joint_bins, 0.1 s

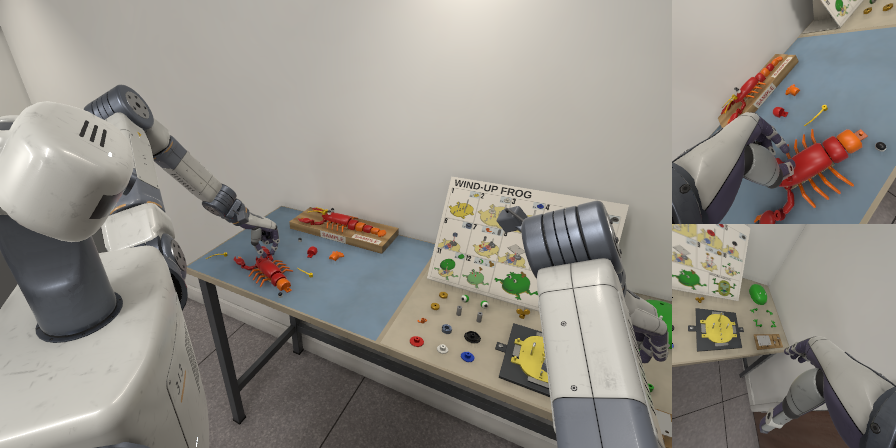R joints 93 31 -66 91 -119 94 -128, 633 -129 289, 0 0 -100, 100 0 0, 96, tips 15 -12 123, 21 106 124, 4 106 125, -13 107 122, -28 104 102. L joints 13 129 -72 111 48 10 73, 296 616 66, 2 -7 -100, -94 -33 0, 3, tips 16 -34 123, 16 -60 124, 6 -44 72, -10 -40 65, -21 -39 59. Torso joints 603. Base. Camera 228 -386 685, 24 85 -48, 96 -29 -3

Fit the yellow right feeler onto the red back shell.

128 128 128 128 128 128 128 255 128 128 128 128 128 128 128 128 128 128 128 128 128 128 128 136 117 140 133 128 94 134 20 128 130 129 128 126 129 128 128 128 128 128 128 128 128 128 128 128 128 128
